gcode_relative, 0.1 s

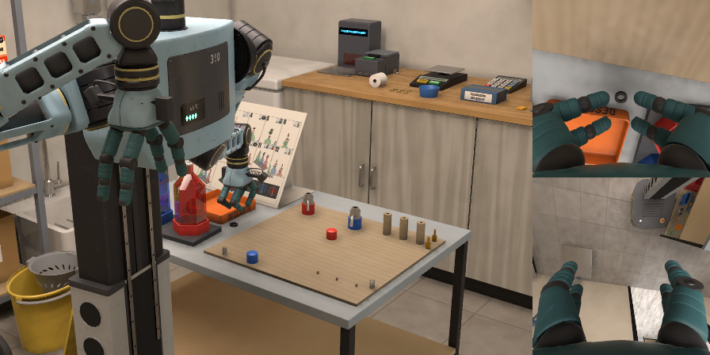R 240 -340 485, 0 0 -100, 0 100 0, 112, tips 19 -66 131, 19 66 131, -19 66 131, -19 -66 131. L -146 550 48, 0 0 -100, 0 -100 0, 25, tips 19 21 108, 19 -20 108, -19 -20 108, -19 20 107. Base. Camera 880 -1137 839, -46 82 -33, 88 48 -1

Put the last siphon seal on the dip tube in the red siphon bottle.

T2 G91 G1 X-0.2 Y-0.2 Z-1.4 A0.0 B0.0 C0.0 S30.4
